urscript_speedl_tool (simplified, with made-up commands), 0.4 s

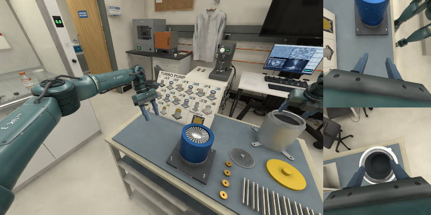R 591 330 445, 22 90 38, 85 1 -52, 73. L -46 368 468, 32 89 -33, -72 0 -69, 50. Base. Head 11 34. Camera 548, 0 57 82, 100 0 0

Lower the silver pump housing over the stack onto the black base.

right: speedl(in_tool([-0.006, -0.003, 0.013, 0.01, -0.01, 0.00]), a=5)
right: rq_move(87)
left: speedl(in_tool([0.000, 0.000, 0.000, 0.00, 0.00, 0.00]), a=5)
left: rq_move(138)
set_base([0.000, 0.000, 0.000])
set_head([0.00, 0.00])
